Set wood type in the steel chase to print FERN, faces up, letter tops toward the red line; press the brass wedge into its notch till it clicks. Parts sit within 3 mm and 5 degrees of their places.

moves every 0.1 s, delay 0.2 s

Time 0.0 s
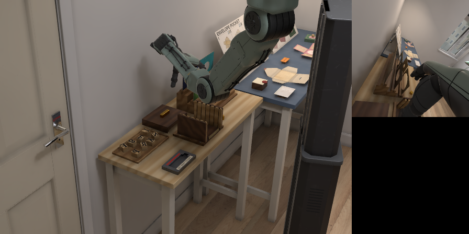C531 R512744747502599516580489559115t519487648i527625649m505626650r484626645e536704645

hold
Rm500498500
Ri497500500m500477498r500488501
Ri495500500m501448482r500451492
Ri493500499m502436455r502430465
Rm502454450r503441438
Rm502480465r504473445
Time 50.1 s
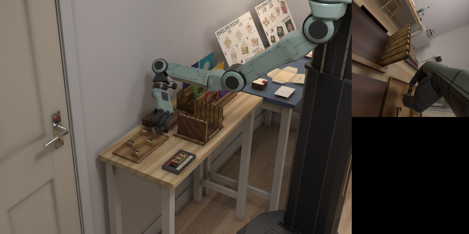C531 R481784706459588478548500412014t520534648i521580650m508554576r486550568e565727708

R506497484501519500500
R506498482500522500500
R507498480500524501500
R507498479500526501500
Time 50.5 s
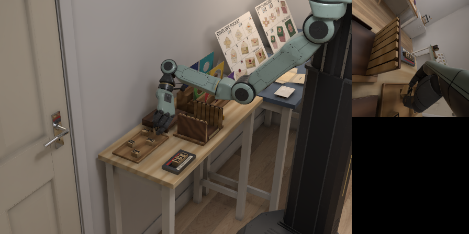C531 R483782700455589491523501403014t520534648i521580650m508554576r486552567e578739701

R507498478500527501500
R507499478501527500500
R507499477501527500500
R506499478501527501500
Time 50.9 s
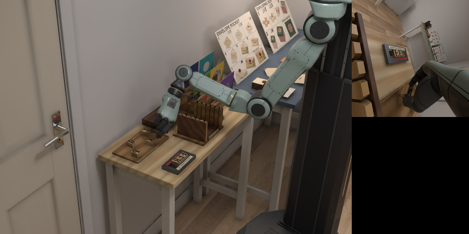C531 R486781692455589510482502402014t520534648i521580650m508554576r486552567e594749690

R506499478501527501500
R506499479500527500500
R506500479500527500500
R505500479501526500500
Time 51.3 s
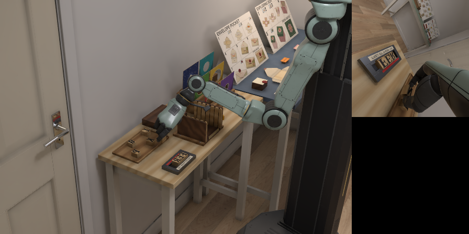C531 R489780683463588529443504418014t520534648i521580650m508554576r486552567e605754682

R505500480501526500500
R504500480501526500500
R504501480501526499500
R505501480500527499500
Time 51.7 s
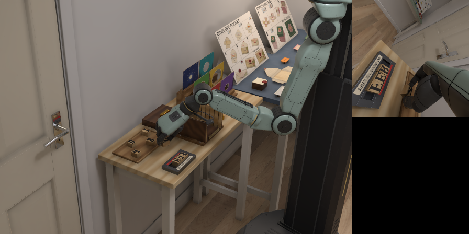C531 R492781675479588542415504447014t520534648i521580650m508554576r486552567e609755676

R505501480500528499500
R504501480500527499500
R504501480500527499500
R504502480500527499500
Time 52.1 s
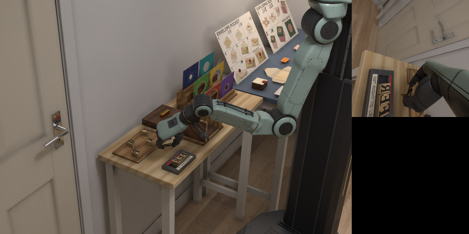C531 R496781666499588547401506487014t520534648i521580650m508554576r486552567e603753669

R504503481500528499500
R505503482500527499500
R504504484500524498500
R503505487500520498500
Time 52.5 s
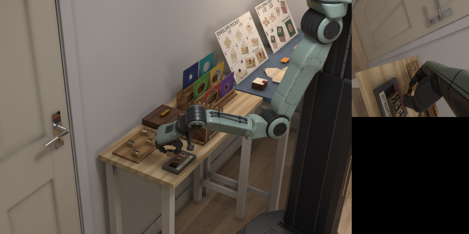C531 R499782658519588543404506529014t520534648i521580650m508554576r486552567e593748661

R502505491500513499500
R501504496500506500500
R501503499
hold
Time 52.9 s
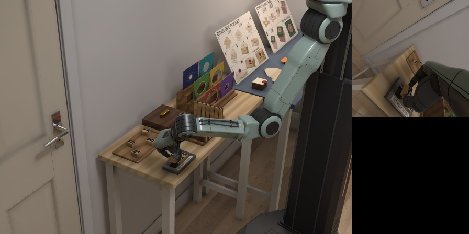C531 R500784652530588537415508552014t520534648i521580650m508554576r486552567e587744656

hold
hold
hold
hold
hold
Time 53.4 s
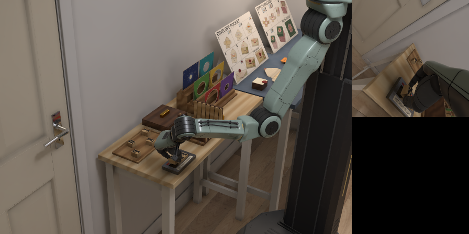C531 R501785652531588536415508553014t520534648i521580650m508554576r486552567e587744656

R501504500
R501508501
R501509501
R501507502
R501506501
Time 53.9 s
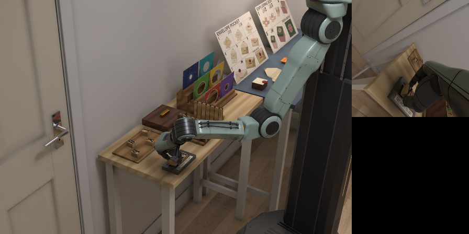C531 R501788653531588536415508553014t520534648i521580650m508554576r486552567e587745657

R500505501
R499503501
R499501501
R499501501500500501500
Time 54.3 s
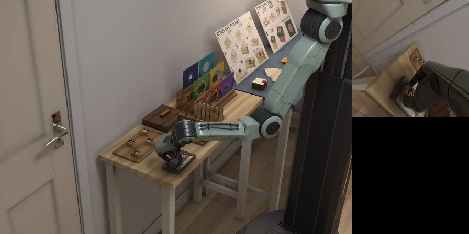C531 R501789653531588536415508553014t519534648i521580650m508554576r486552567e588745657

R499501501501500503500
R500501500502500504500
R501501499503500504500
R501501499502500503500
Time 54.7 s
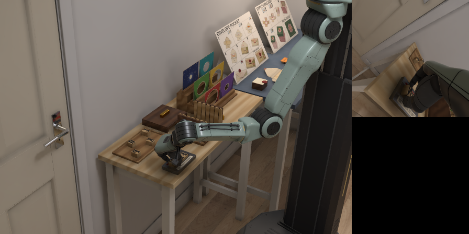C531 R501790653528588538415504553014t519533648i521580650m508554576r486552567e589746657

R502501499502500503500
hold
hold
hold
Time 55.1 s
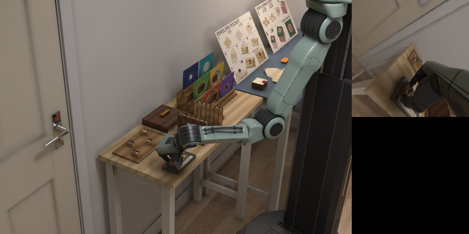C531 R501790653524588540415499553014t519533648i521580650m508554576r486552567e591747657

Rt501504499i500496499
Rt501500500i500499500
Rt500499500i500501500
Rt500499500
Rt500499500i500501500
Rt500499500i500501500
Rt500496500i500504500
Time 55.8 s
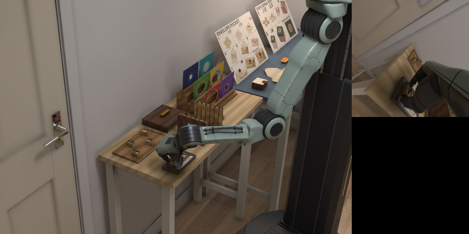C531 R501790653524588540415499553017t519532648i520582650m508554576r486552567e591747657

Rt500495500
hold
hold
R500497499i500499500
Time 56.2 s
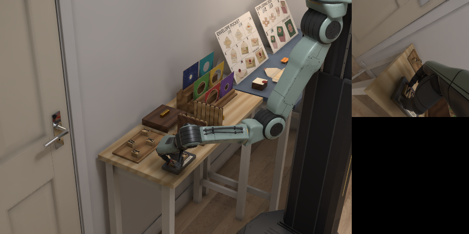C531 R501790653524588540415499553023t519528648i520585650m508554576r486552567e591747657

R500492500t501501500
R499483507499501501500t500501500m500499505r500498504
R497473520497503502500i499500500m500498508r500497507
R501468532494504503500t500503500i500497500m500499513r500497512
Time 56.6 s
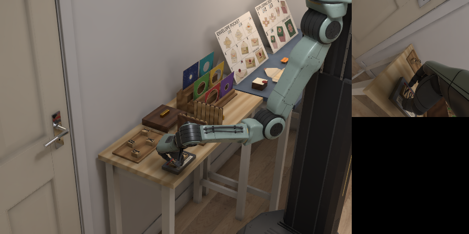C531 R501786654523589539416498554022t520528648i520585650m508553577r486551568e591747657

R510469541492506505500i500496499m500500508r500499508
R518472546492507506500t500499500i500498500m500501505r500500505
R524474549491509507500t500499500i500499500
R528476551490510509500t500503500i500496500m499500500r500499500
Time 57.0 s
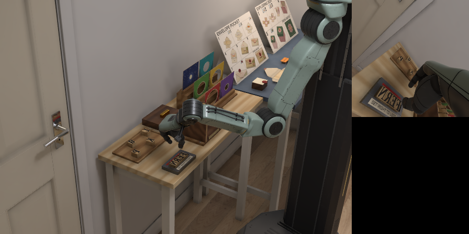C531 R504773671519594527420499561018t520530648i520582650m508552589r487549579e595750666

R532478552490510509500t500502500i500499500m499500501
R533481552491510509500i500501500
R533485550491509509500r500500501
R533488548492509510500
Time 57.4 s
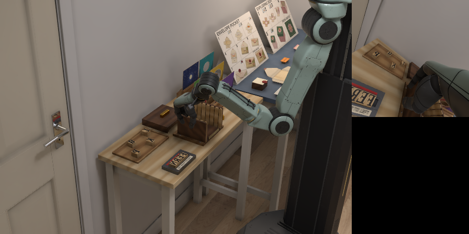C531 R517763693508599508430499572017t520531648i520581650m508552590r487548579e607755676

R531490545493509509500
R530493541494508509500
R528496539494508509500
R527498536495508508500
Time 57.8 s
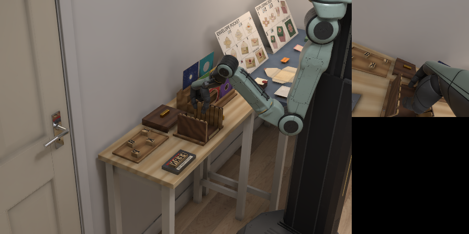C531 R530758713493600495440500580017t520531648i521582650m507553590r487548580e620757681

R526499534495507508500
R526502533496507508500
R525505532496507508500
R525508531496507508500
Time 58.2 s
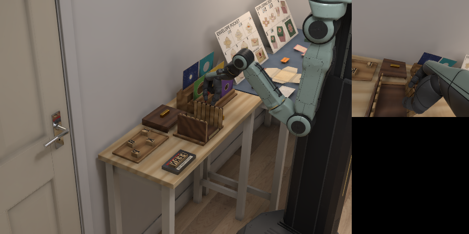C531 R541758728479597488449500586017t520531648i521582650m507553590r487548580e630758679

R525511531497507508500
R525518531497507508500
R525525531497507508500
R522531526498506507500
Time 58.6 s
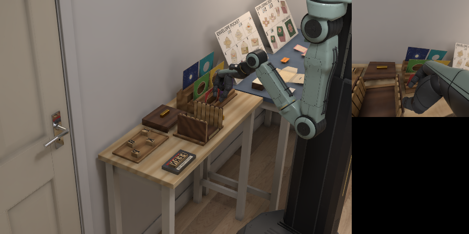C531 R551763743466592483458501591017t520531648i521582650m507553590r487548580e637757673

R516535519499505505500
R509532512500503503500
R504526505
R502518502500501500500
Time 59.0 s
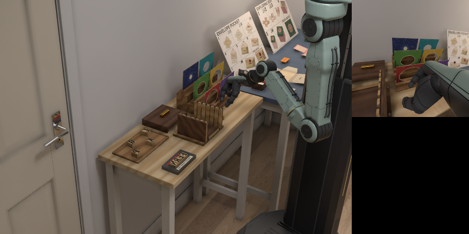C531 R558777752456588483464500593017t520531648i521582650m507553590r487548580e640757666

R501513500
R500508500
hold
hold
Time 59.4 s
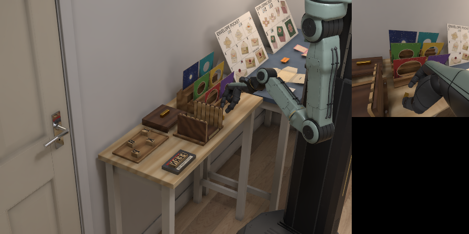C531 R558783752456588483465501594017t520531648i521582650m507553590r487548580e641756664

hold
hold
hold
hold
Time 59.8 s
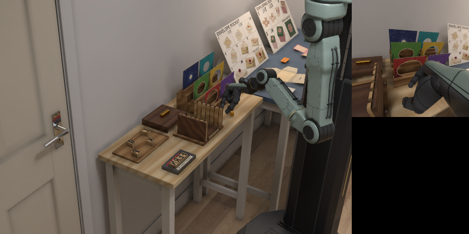C531 R558783752456588483465500594017t520531648i521582650m507553590r487548580e641756664

R505495502500501500500
R511490504500502500500
R519490508500503500500
R525494512500504500500
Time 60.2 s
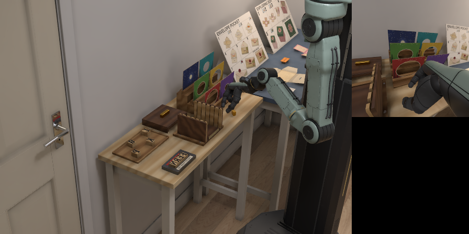C531 R561781753456588484466500594017t520531648i521582650m507553590r487548580e640756663

R522503511500503500500
R515509507500502500500
R508510503
R503507501
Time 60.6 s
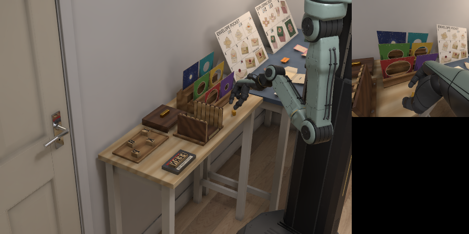C531 R570781758455588486471500596017t520531648i521582650m507553590r487548580e639756661

R501504500
hold
hold
hold
